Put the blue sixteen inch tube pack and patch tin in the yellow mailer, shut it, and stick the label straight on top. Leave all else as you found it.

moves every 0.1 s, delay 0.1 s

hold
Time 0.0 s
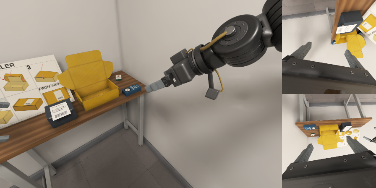C536 R512550337439564546441502419110e613521303 L395573314550564558451465580110e346542212 E505536

E497508
E489526
E482543
E481545
hold
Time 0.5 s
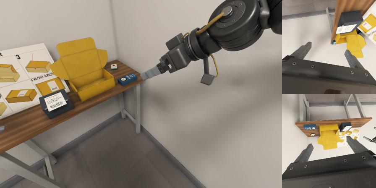C543 R507548338437564543445502416110e610519309 L391570310548564561448465578110e347540206 E502542

hold
hold
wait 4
R500499500 L500499500
R500497500e500497500 L500496500e500497500
R500492500e500492500 L500492500e500492500
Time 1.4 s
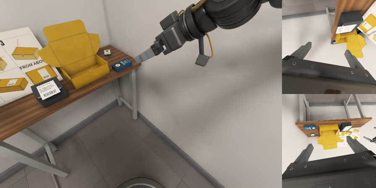C547 R504546340435564541448502415110e607517313 L389569307546564562445465576110e348538201 E500547

R500487500e500487500 L500487500e500486500
R500482500e500482500 L500483500e500482500
R500478499e500479500 L500478500e500479500
R500474499e500476499 L501474500e500478501
R501474500e500476499 L501474499e500478501
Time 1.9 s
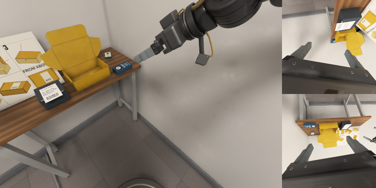C547 R504546340435564541448502415110e607517313 L389568307546564562445465576110e348538202 E500547

R501475500e500476500 L500475499e500478500
R500476500e500476500 L500476500e500476500
R500477500e500477500 L500477500e500476500
R500477500e500477500 L500477500e500477500
R500476500e500477500 L500476500e500477500
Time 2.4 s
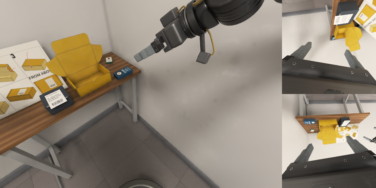C547 R504545339435564541448502415110e607516313 L389567307546564562445465576110e348538202 E500547

R500477500e500477500 L500477500e500477500
R500478500e500478500 L500478500e500478500
R500478500e500478500 L500479500e500478500
R500479500e500479500 L500479500e500478500
R500479500e500479500 L501479500e500479500
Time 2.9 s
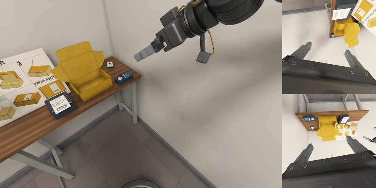C547 R504544340435564541448502415110e607516313 L389567307546564562445465576110e348538202 E500547

R500480500e500480500 L501479500e500479500
R500480500e500480500 L500480500e500480500
R500480500e500480500 L500480500e500480500
R500480500e500480500 L500480500e500480500
R501480499e500480500 L500481499e500480500
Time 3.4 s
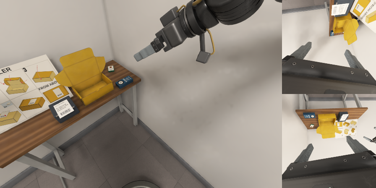C547 R504544340435564541448502415110e607516313 L389567307546564562445465576110e348538202 E500547

R501478499e500479500 L500478499e500479500
R500478500e500478500 L500477500e500478500
R500478500e500478500 L500478500e500478500
R500479500e500479500 L500480500e500479500
R500479500e500479500 L500479500e500479500
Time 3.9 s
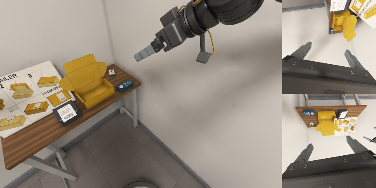C547 R504544339435564541448502415110e607516313 L389567307546564562445465576110e348538202 E500547

R500480500e500479500 L501479500e500479500
R500479500e500479500 L501479500e500479500
R501480500e500480500 L500481500e500480500
R501484500e501482501 L500484500e500480499
R500489500e501486502 L500488500e500484499
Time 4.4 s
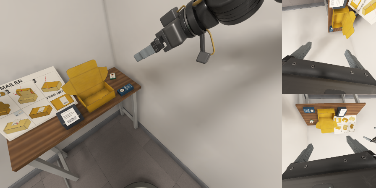C547 R504545340435564541448502415110e607516313 L389567307546564562445465576110e348538202 E500547

R500494500 Le500491499
hold
L500499500
hold
hold
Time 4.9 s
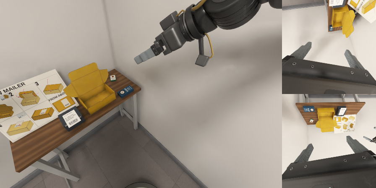C547 R504546339435564541448502415110e607517313 L389569307546564562445465576110e348539201 E500547

hold
R493501502498501502500 L501503506499498499500
R483502504496502504500 L501508514497495498500
R469503509493505507500 L502515526494491497500
R457504513491506509500 L502520536491487495500
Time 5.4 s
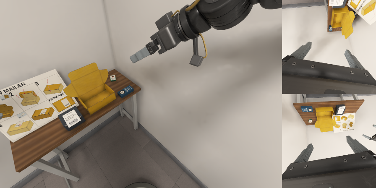C547 R499547341434564540446497416110e605518315 L389571311544564563441468574110e346539205 E500547

R450505515489507511500 L503524540490485494500
R449506514488508511500 L505525539490483493500
R451506513487509512500 L508524535491483493500
R454506511487509512500 L510523531492483493500
R457506510487509512500 L511523528492483492500
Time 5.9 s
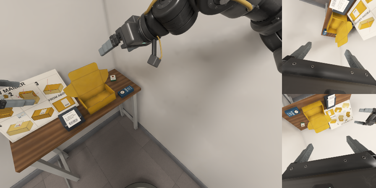C547 R476550347428559537438470427110e587523324 L392583329535570562420488559110e341544229 E500547

R459507510487509511500 L512523526492483492500
R462508510487509511500 L512522524493483491500
R464509510487509511500 L514522521493482491500
R468509509487509511500 L515522518493482491500
R471509507486509511500 L516521516494483491500
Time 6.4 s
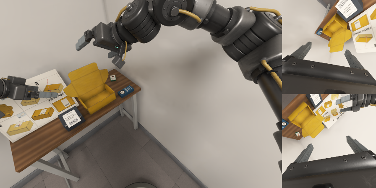C547 R456554352423553535437443447110e570532329 L398594341528574562406507533110e341555250 E500547

R474510506486509511500 L516521514495483490500
R476510506486510510500 L517520512495483489500
R478511505487510510500 L517520510495483489500
R481512504487510510500 L518520508495484489500
R484513503486509510500 L519519506496484489500e509512520
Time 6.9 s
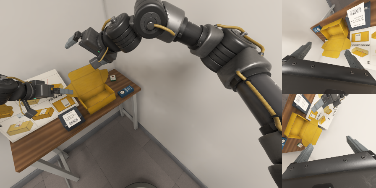C547 R443559355420548536442423474110e559542331 L406605348523575562404527503110e345564265 E500547

R487513503486509509500e490517501 L519518505496483489500e508511519
R490514502486510509500 L520517504496483488500
R493515501486510509500 L520518502496484488500
R495515500486510509500 L520518500497484488500
R497516500486510508500 L519517499497484488500
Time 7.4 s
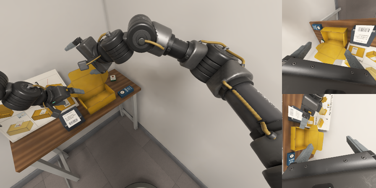C547 R437567357419544538453412503110e554552331 L415614350520575563414545475110e350571274 E500547

R500517498486510508500 L520517498497484487500
R503517498486510508500 L520516497497484487500
R507518497486511508500 L521516495497485487500
R509518496486511508500 L521516495497485487500
R512520495486511507500 L520516494497485486500
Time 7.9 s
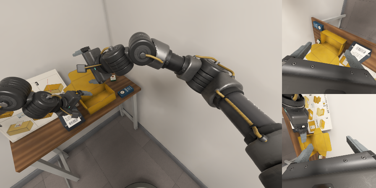C547 R439575356420543542469411533110e554564330 L425623348519574565436560451110e355578281 E500547

R513521494486511507500 L520515493497485486500
R516522493486511507500 L520514492497485486500
R518522493486511507500 L520514491497485486500
R521522493486511507500 L520514491497485486500
R524523491486512507500 L521513491497486486500
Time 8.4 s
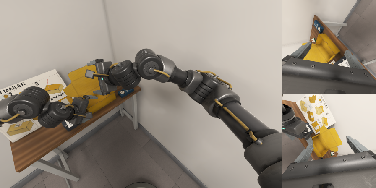C547 R446586353423544546489419558110e558577329 L435630345520572566467569435110e361586286 E500547

R526525490486512507500 L520514490497486485500
R528525489486512507500 L519513489497486485500
R530526488487512506500 L519513488497486485500
R532527487487512506500 L520512488497487485500
R534527487487512506500 L520512488497487485500
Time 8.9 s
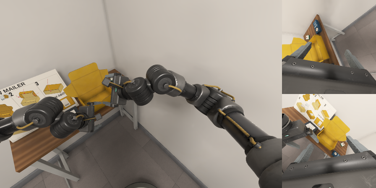C547 R460598347428547551511435575110e567590325 L445637340522570568503569428110e367594288 E500547

R536528486487513506500e526519489 L519512488497487485500
R537529485487514506500e527519488 L519512487497487484500
R538531484487514506500e528520485 L518511486497488484500
R539531483488514506500e530521482 L518510486496488484500
R541531482489514506500e533522479 L519509486496488484500
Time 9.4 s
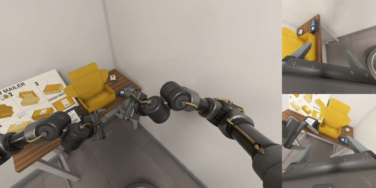C547 R478613340435551556536456582110e580600318 L454643333525568569536560428110e371608281 E500547

R542533482489514506500 L520508486496488483500e530564428
R543533482489514506500 L518509486496488483500e548573407
R543533480489515506500 L515508485496488484500e564565403
R541533479490515506500 L514508485496489484500e572550412
R537532481492514506500e529558410 L513507487496489485500e568533427
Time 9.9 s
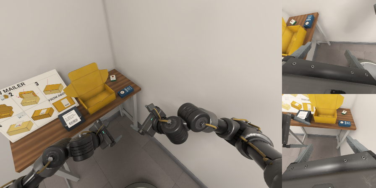C547 R499629331444556561560477577110e598613303 L464649326530565569565539435110e388636248 E500547

R534530483493513506500e518559394 L512506489497490486500e558520442
R533528484494513505500e502553385 L511506490497491487500e548511454
R531526485495513505500e487542387 L510506489496492487500e539505463
R530527486495514504500e477530393 L511506489496492487500e532502470
R528527487496514504500e470520404 L511506489496492487500e525500474
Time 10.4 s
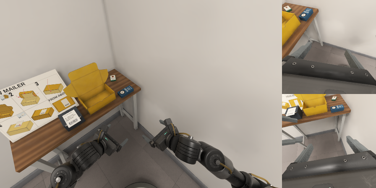C547 R515644322452559565577492563110e605638255 L469652321535563570581517444110e413645222 E500547

R527528487496514504500e468511415 L511506490496493487500e519498477
R521521490497511503500 L508504492497495490500e513498484
R513513494499507502500 L505502495498497494500e508498490
R505506499 Le503499496
hold
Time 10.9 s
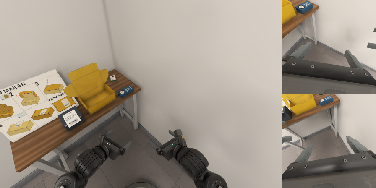C547 R525655317461560569587500550110e595642222 L473654317538560570588500452110e422645212 E500547

R500500502500501500500 L501500501
hold
hold
B502500496
B507500484
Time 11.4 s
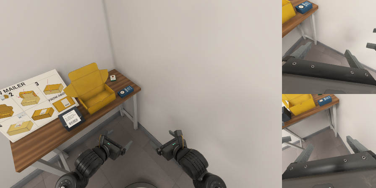C547 R526655317461560570587500549110e594643220 L474655317538560570588500452110e423645211 E500547

B515500467
L501501502 B523499451
R501501502 B528498439
B530498435
B528498440
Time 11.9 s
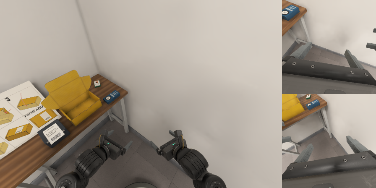C547 R526655317461560570587500549110e594643220 L474655317538560570588500452110e424645207 E500547

B524499449
B518499462
B510500479
hold
R499499498 L499499498
